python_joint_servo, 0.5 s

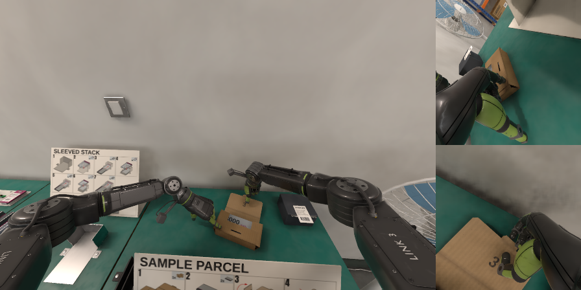R joints 83 19 -108 59 77 -58 61, 609 -133 14, -30 7 -95, 93 -20 -31, 15, tips 17 26 107, 17 68 107, 6 43 74, -10 40 67, -22 39 60. L joints 73 36 -94 85 117 -49 -80, 471 57 41, 15 -14 -98, 33 94 -9, 71, tips 15 12 123, 15 -106 124, 6 -43 74, -10 -40 66, -21 -39 60. Torso joints 425. Base. Camera 113 2 619, 86 2 -51, 2 -100 0
right.servo_j([1.441, 0.325, -1.888, 1.026, 1.338, -1.012, 1.067])
right.gripper.move(0.015)
right.move_thumb(0.017, 0.026, 0.107)
right.move_index(0.017, 0.068, 0.107)
right.move_middle(0.006, 0.043, 0.074)
right.move_ring(-0.010, 0.040, 0.067)
right.move_little(-0.022, 0.039, 0.060)
left.servo_j([1.276, 0.622, -1.634, 1.488, 2.034, -0.862, -1.395])
left.gripper.move(0.071)
left.move_thumb(0.015, 0.012, 0.123)
left.move_index(0.015, -0.106, 0.124)
left.move_middle(0.006, -0.043, 0.074)
left.move_ring(-0.010, -0.040, 0.066)
left.move_little(-0.021, -0.039, 0.060)
torso.move(0.425)
base.move(0.000, 0.000, 0.000)

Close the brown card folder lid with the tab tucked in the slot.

right.servo_j([1.443, 0.383, -1.983, 1.272, 0.964, -0.940, 1.466])
right.move_middle(0.006, 0.044, 0.074)
right.move_little(-0.021, 0.039, 0.060)
left.servo_j([1.280, 0.613, -1.656, 1.486, 2.007, -0.856, -1.375])
left.gripper.move(0.069)
left.move_index(0.017, -0.106, 0.123)
left.move_middle(0.006, -0.044, 0.074)
